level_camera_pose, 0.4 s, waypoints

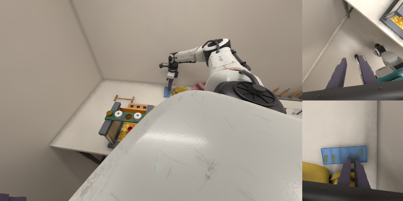R 153 537 656, 0 100 0, 35 0 94, 10. L -285 290 -25, 0 100 0, 80 0 60, 35. Base. Head -57 46. Camera 558, 0 72 69, 100 0 0
R538634414500600500535500594010 L429572244500600500580500560035 B500500500 E500500

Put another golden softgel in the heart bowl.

R538633414500600500535500594007
